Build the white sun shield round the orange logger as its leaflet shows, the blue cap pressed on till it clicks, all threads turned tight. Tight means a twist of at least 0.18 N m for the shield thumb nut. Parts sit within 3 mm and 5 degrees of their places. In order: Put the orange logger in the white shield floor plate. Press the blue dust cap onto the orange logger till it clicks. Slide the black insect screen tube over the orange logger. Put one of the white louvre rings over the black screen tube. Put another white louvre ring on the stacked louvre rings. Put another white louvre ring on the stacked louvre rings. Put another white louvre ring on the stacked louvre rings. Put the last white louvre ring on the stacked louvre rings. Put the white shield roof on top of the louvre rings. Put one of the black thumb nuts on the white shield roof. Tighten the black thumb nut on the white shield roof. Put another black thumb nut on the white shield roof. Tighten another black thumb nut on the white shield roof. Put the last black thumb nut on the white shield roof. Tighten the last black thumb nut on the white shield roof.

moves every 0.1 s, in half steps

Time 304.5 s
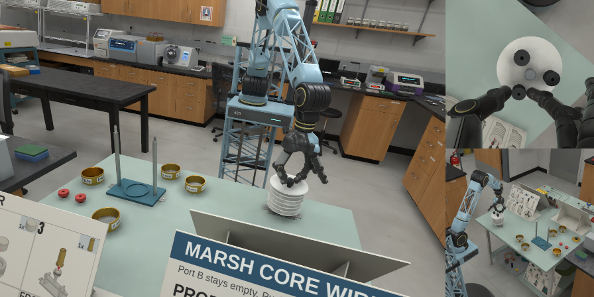C526 R571615442500600500594500535026t500473675i530618662m500522678r470614666e545479533

R500498500500426500500t500507498i500501500m500491497r500507494
R500500500500464500500t500511497i500492506m500486495r500498501
Rt500511497i500493506m500486495r500494505
Rt500511497i500492506m500486495r500494505
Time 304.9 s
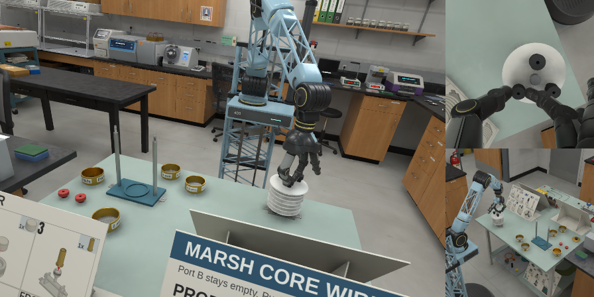C526 R571615442500600500577500564020t500475675i530616664m500518677r470614666e540480533

Ri500492505r500496503
R502500501500510500500i500492506r500496502
R502500501500542500500i500492505r500497502
R500500500500578500500i500492505r500498501
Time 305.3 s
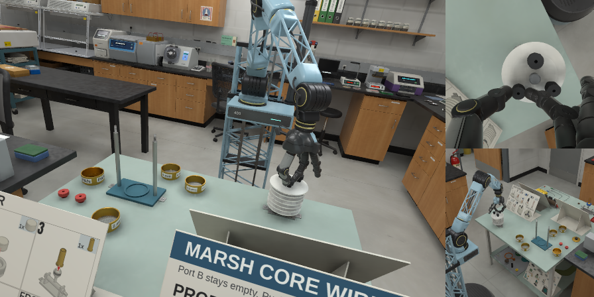C526 R571615442500600500583500555020t500475675i530609670m500518677r470608670e542479533

R500500500500598500500i500496503r500495503
R500500500500602500500i500495502r500496503
R500500500500602500500i500498501r500496502
R499500502500602500500i500503498r500498501
